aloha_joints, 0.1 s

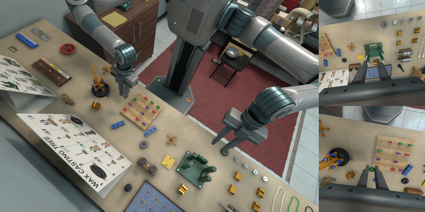R joints 85 24 -91 106 -104 87 -97, 608 -50 968, 15 1 -99, 0 100 1, 21. L joints 108 70 -96 108 -91 85 -142, 605 455 1120, 26 0 -97, 0 100 0, 35. Torso joints 759. Base. Camera 906 287 1696, -44 -18 -88, -58 81 12
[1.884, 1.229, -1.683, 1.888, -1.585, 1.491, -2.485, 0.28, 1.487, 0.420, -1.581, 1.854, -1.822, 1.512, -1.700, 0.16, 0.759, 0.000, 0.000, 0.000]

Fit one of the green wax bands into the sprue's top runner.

[1.883, 1.230, -1.683, 1.887, -1.586, 1.490, -2.486, 0.28, 1.509, 0.613, -1.562, 2.032, -1.783, 1.529, -1.720, 0.00, 0.759, 0.000, 0.000, 0.000]
